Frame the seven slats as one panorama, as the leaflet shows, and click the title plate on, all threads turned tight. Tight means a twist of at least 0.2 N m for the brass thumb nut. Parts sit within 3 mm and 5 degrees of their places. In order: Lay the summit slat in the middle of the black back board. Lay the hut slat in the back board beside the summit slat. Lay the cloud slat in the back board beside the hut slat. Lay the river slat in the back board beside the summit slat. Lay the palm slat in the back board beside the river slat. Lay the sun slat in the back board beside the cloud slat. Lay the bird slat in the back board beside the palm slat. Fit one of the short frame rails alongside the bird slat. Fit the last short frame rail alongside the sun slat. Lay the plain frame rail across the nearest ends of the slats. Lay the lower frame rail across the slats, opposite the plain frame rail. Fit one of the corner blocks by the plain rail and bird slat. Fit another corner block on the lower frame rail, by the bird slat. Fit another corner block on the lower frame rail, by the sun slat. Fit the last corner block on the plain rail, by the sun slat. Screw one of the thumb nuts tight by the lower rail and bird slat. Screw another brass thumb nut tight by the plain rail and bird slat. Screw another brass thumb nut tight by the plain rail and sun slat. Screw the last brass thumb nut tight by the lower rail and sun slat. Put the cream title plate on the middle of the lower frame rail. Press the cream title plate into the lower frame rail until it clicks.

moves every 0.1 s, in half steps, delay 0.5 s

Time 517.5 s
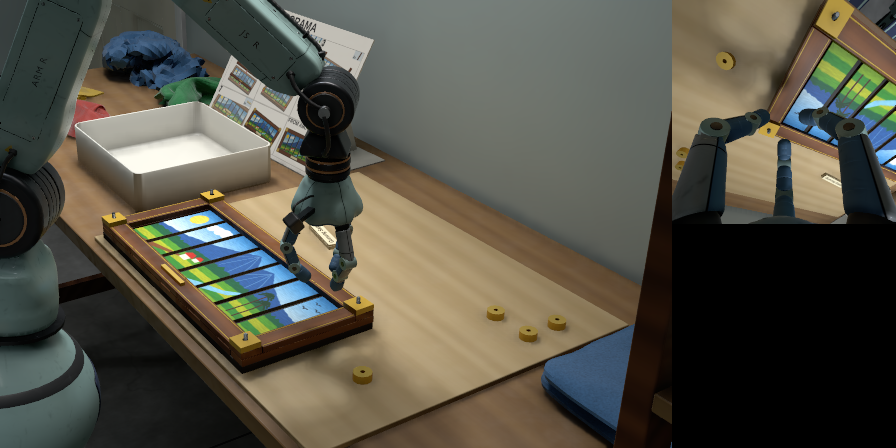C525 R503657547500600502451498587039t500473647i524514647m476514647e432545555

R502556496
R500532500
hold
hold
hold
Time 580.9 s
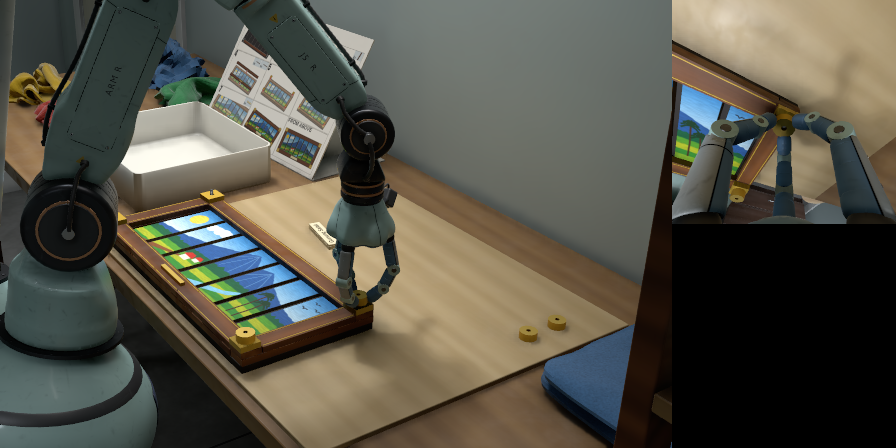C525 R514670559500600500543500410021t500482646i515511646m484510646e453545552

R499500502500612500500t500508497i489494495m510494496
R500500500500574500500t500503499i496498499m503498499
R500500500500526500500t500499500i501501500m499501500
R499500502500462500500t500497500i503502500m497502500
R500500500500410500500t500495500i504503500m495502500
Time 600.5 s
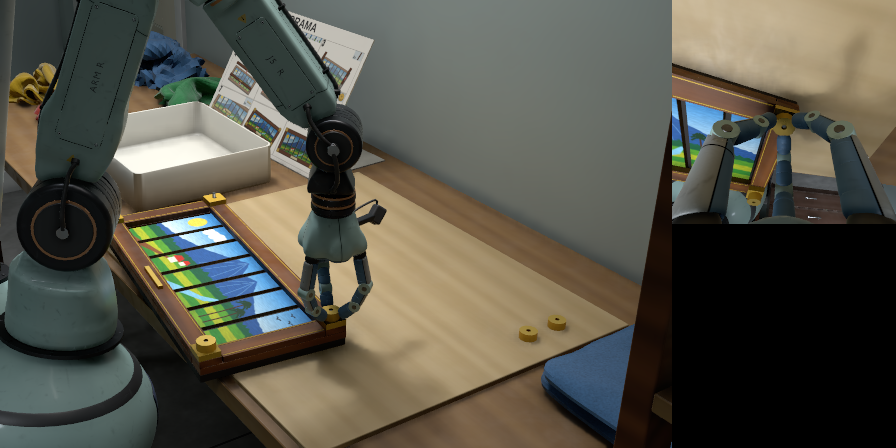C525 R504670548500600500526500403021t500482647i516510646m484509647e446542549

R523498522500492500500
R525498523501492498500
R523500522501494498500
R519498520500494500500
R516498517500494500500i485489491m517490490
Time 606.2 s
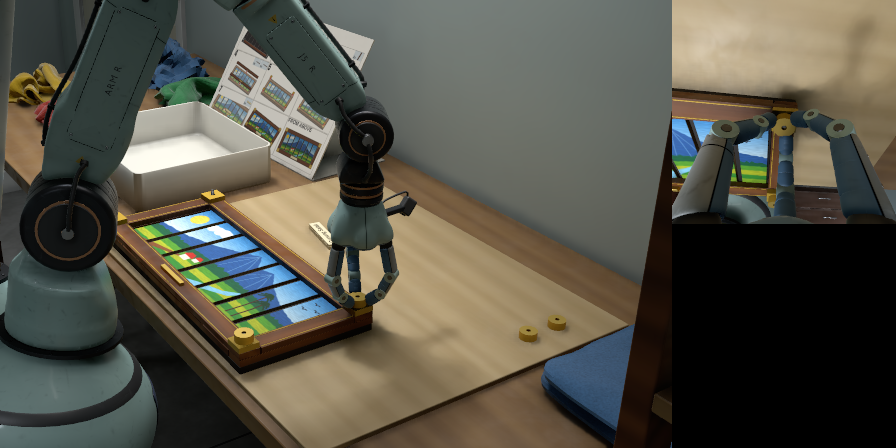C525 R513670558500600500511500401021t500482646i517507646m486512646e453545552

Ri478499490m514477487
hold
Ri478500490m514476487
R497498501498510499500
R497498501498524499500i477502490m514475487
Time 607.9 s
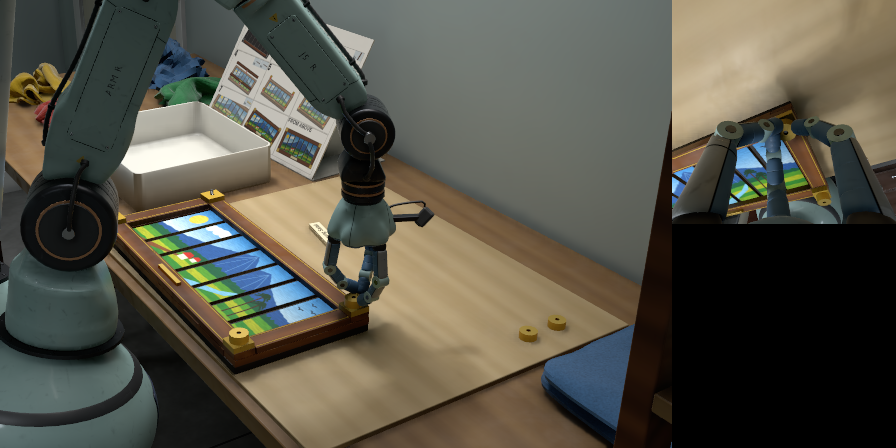C525 R514669558501600500463500407008t500491642i506512643m489491639e453545552

R497492501t500483504i515505503m486516506
R498488499500480500500i513504503m485516505
R500486500500456500500i507501502m488513504
R500488500502428501500t500499500i503500500m497506501
R500492500502406501500m501500500
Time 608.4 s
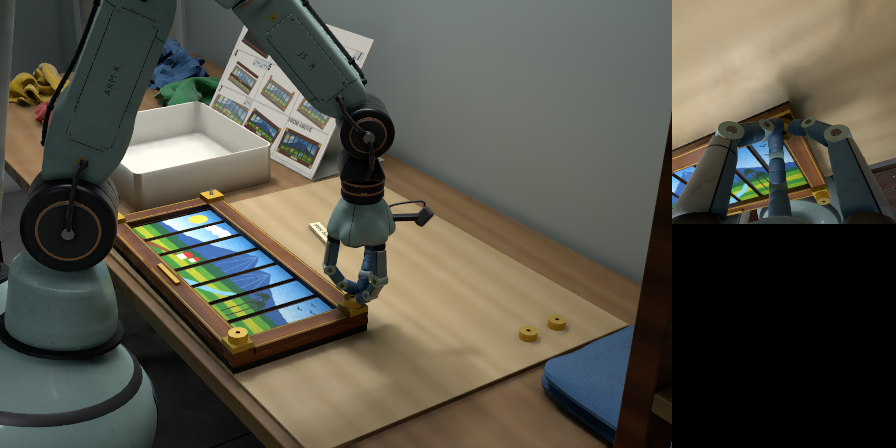C525 R514669558501600500462500407007t500490643i508510643m490495640e452545552

R500496500500408500500
R500500500500424500500
R500500500500454500500
Rm501499500
R500500500
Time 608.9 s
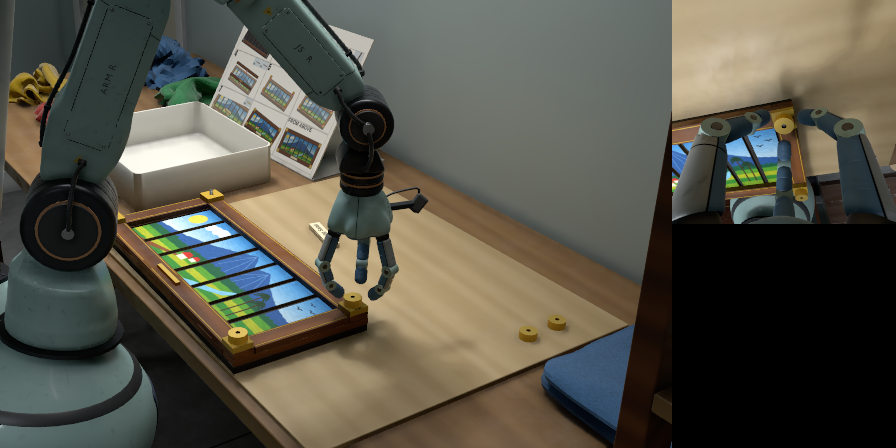C525 R514666558501600500493500400040t500473647i523513647m474516647e450544551

hold
hold
R492504498
R486506496
R490512498
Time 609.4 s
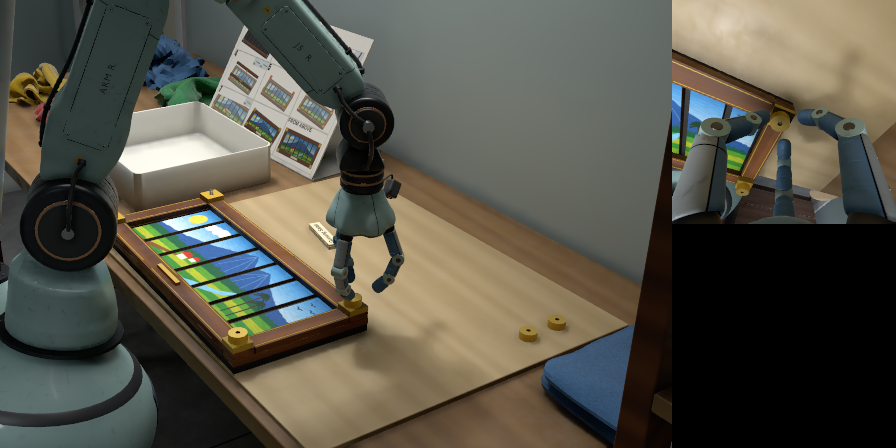C525 R514666558501600500547500412038t500473646i523513646m476514647e450543551

R496516498
R500518500
R500514500
R500510500
hold
R500502500
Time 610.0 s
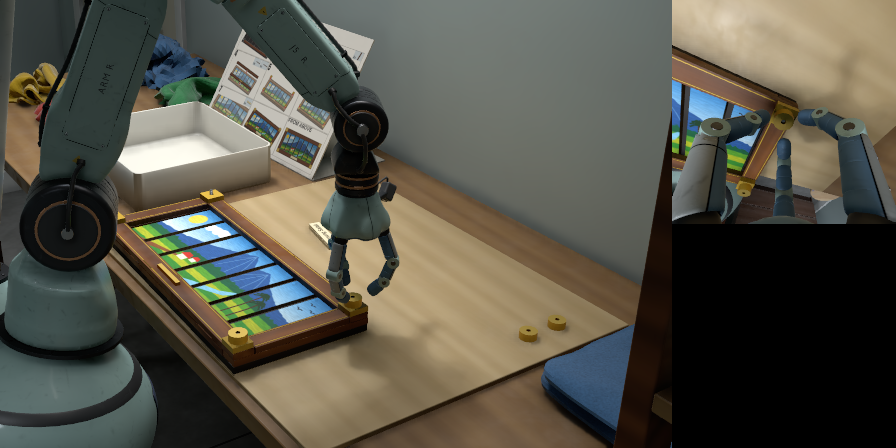C525 R512667558501600500546500411037t500473646i523513646m477513647e449543551

hold
hold
Rt500505500i497498500m504497500
hold
Rt500505500i497498500m505497500
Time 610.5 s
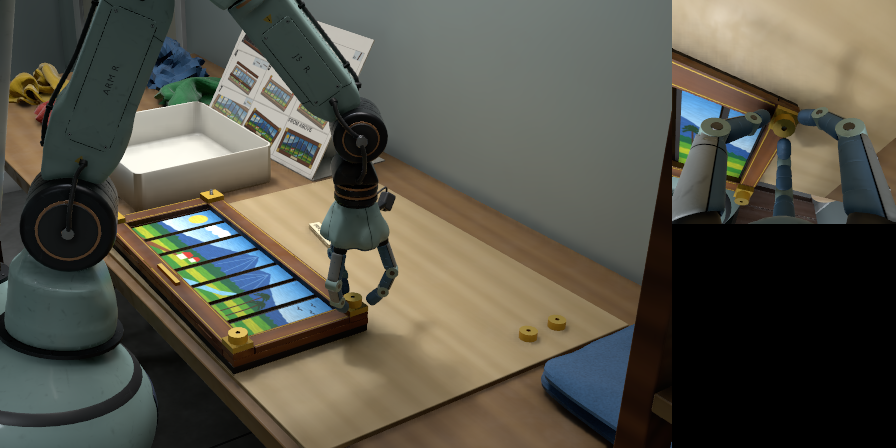C525 R512670558501600500546500411037t500473646i523513646m477513647e452544551

Rt500505500i496498500m505497500
Rt500505500m505498500
Rt500505500i496498500m505497500
Rt500499500i496498501m501500500
Rt500502499i500501500m502499499
Rt500508496i493496496m511494494
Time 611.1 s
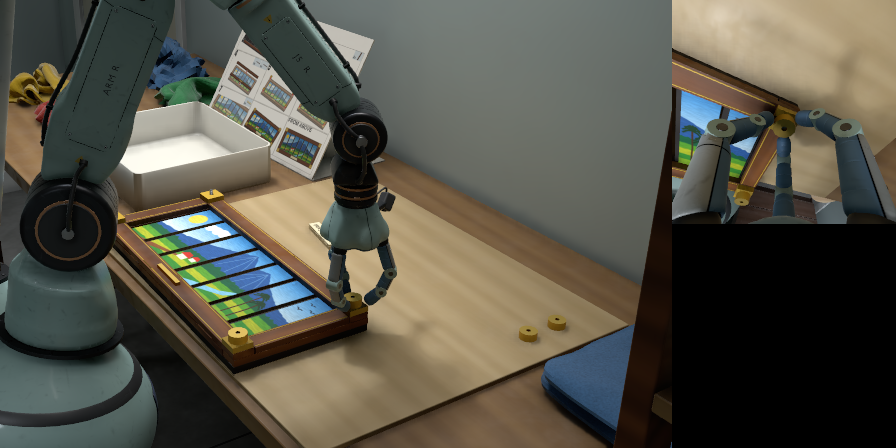C525 R512670558501600500546500411028t500479646i521512646m481511647e452544551

Rt500515493i486491491m518490490
Rt500517492i482489489m521488487
Rt500513494i486491493m517491491
Rt500515494i485490492m518490490
Rt500516492i483489490m520489488
Rt500518492i481488489m522488487
R502500501500502500500
R502500501500520500500
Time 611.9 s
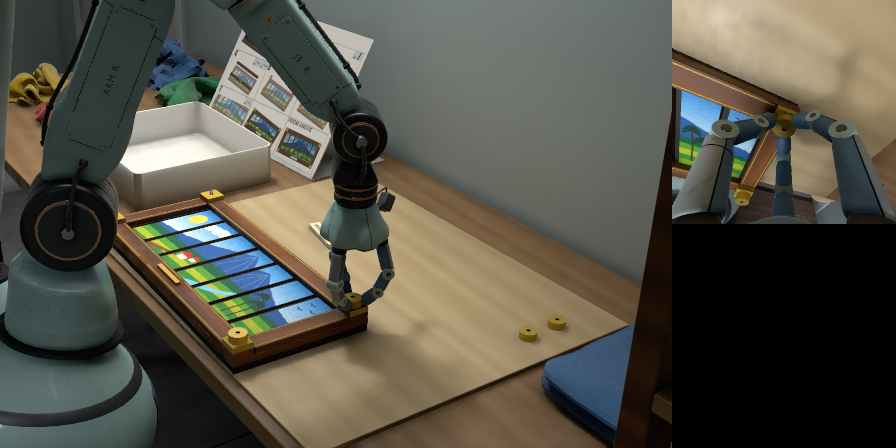C525 R512671558501600500546500411021t500482646i516510646m484509646e452544551

R500500500500540500500t500517491
R502500501500550500500
R502500501500550500500
R502498501498546499500i479492488m519483487
R503498499498538499500
R503500499500524500500i477495488m516480487
Ri476496488m515479487
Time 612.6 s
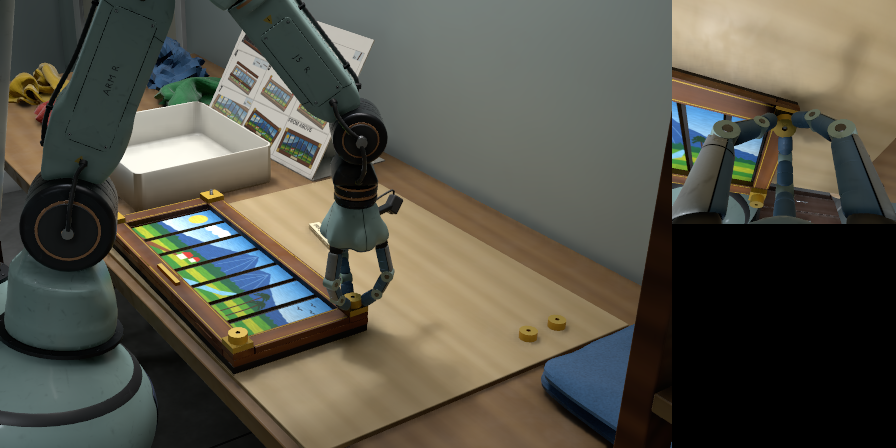C525 R512671558500600500528500404020t500483646i518508646m486511646e452544551

hold
Ri476497488m514478487
R503498499500504500500
R503498499500516500500i475498488m514477487
R503500499500528500500
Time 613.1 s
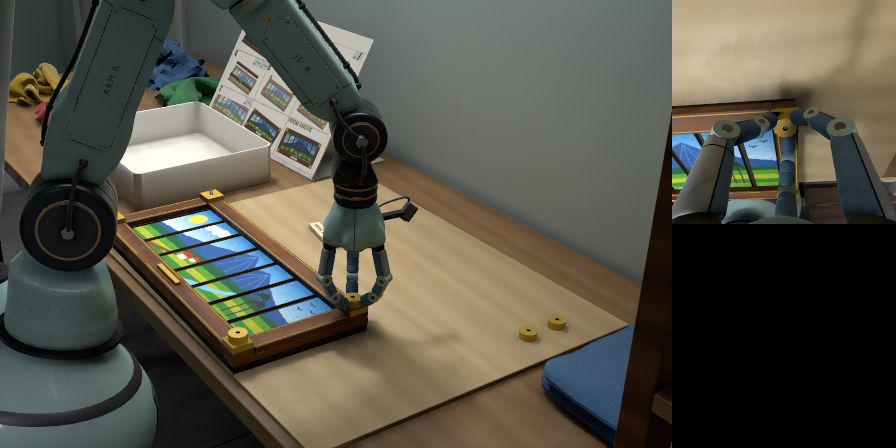C525 R511671558500600500497500400020t500483646i519505645m488513646e452544551

R502500501498522499500
hold
Ri476497488m516478486
R501500498500502500500
Rt500513494i484494492m515485490
Rt500505498i493499498m504494498
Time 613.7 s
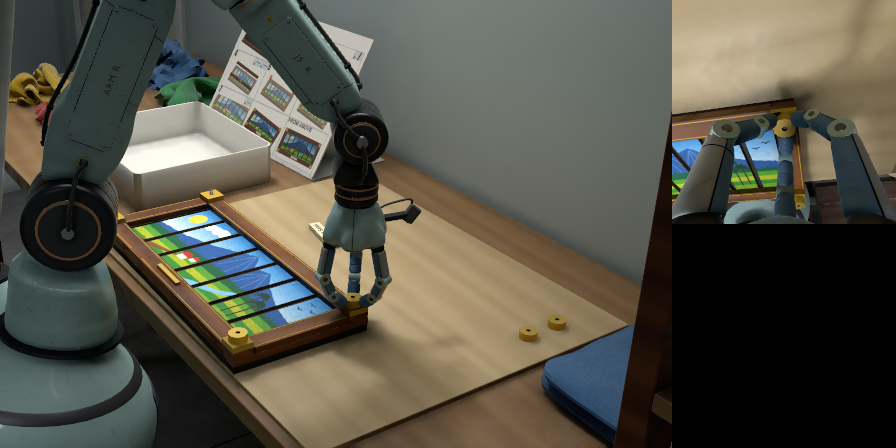C525 R512671558500600500486500401020t500483646i517507645m486511646e452544551

Rt500499500i501501500m499501500
R502500501t500497500i502502500m497502500
Rt500495500i504503500m496502500
R500500500t500492499i507506500m492502499
Rt500494500i504505501m492501500
Rm495501500
Rm498500500
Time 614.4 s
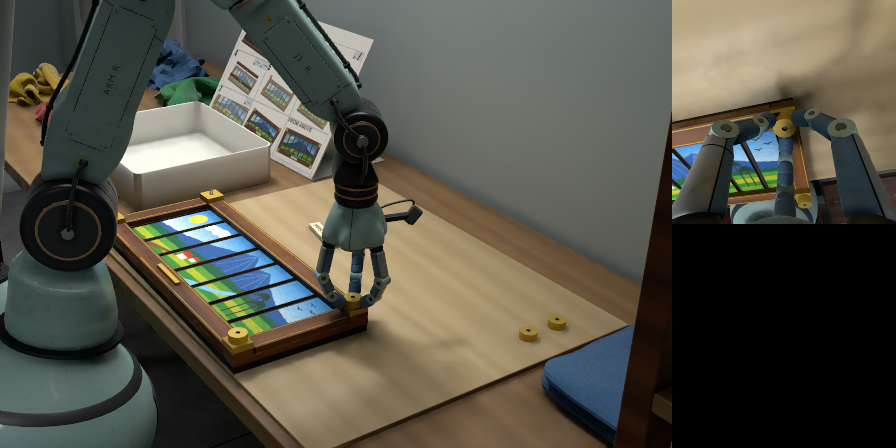C525 R512670558500600500483500402023t500481647i519507646m484512647e452544551

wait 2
R500478500
R503456499t500499500
R513442500500498500500
R529444499500494500500
R562462496500486500500
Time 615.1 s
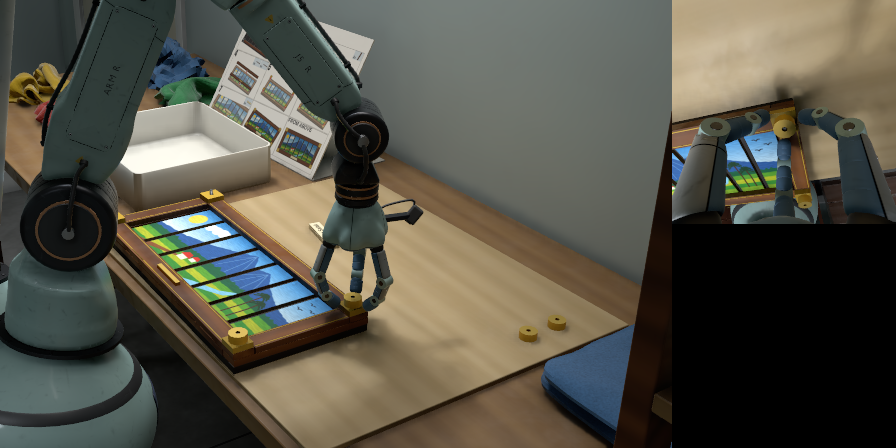C525 R512670558500600499482500402038t500473646i524513647m476514646e452544552

R591484495502480501500
R612496493502474501500
R617500491500468500500
R617500491501466498500
R616500493501466498500
